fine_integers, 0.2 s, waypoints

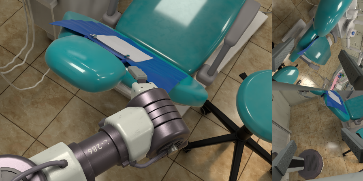R 450 -23 1345, -6 77 -64, 100 4 -4, 104. L 412 587 1088, 48 52 -71, 59 40 70, 104. Camera 109 441 1772, 41 19 -89, 55 -83 8
45020,-2271,134458,-16609,-17078,-7418,10400,41177,58676,108759,11951,24381,10827,10400

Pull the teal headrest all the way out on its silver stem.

44992,-2260,134464,-16590,-17078,-7433,10400,44148,60429,105124,12946,24121,12997,10400
